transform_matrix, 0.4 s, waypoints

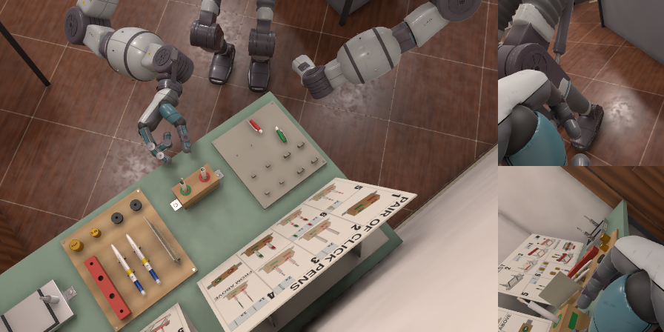R 797 -12 854, 74 67 -6, 67 -74 0, 17, tips 21 32 154, 23 84 155, 9 54 93. L 260 300 418, -21 20 -96, 70 71 -1, 10, tips 24 -36 133, 26 -80 136, 9 -54 93. Base. Camera 1156 226 1838, -34 -5 -94, -17 99 0
right matrix: 0.040 0.672 0.739 0.797 0.039 -0.740 0.671 -0.012 0.998 0.002 -0.056 0.854; gripper: 0.017; thumb: 0.021 0.032 0.154; index: 0.023 0.084 0.155; middle: 0.009 0.054 0.093
left matrix: -0.680 0.702 -0.212 0.260 0.675 0.712 0.196 0.300 0.288 -0.010 -0.957 0.418; gripper: 0.010; thumb: 0.024 -0.036 0.133; index: 0.026 -0.080 0.136; middle: 0.009 -0.054 0.093
base: 0.000 0.000 0.000

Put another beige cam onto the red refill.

right matrix: 0.039 0.673 0.738 0.797 0.039 -0.740 0.672 -0.011 0.998 0.002 -0.055 0.852; thumb: 0.022 0.032 0.154; index: 0.022 0.084 0.155; middle: 0.009 0.055 0.093
left matrix: -0.399 0.906 -0.141 0.263 0.854 0.423 0.303 0.224 0.335 0.001 -0.942 0.277; gripper: 0.011; index: 0.025 -0.080 0.135
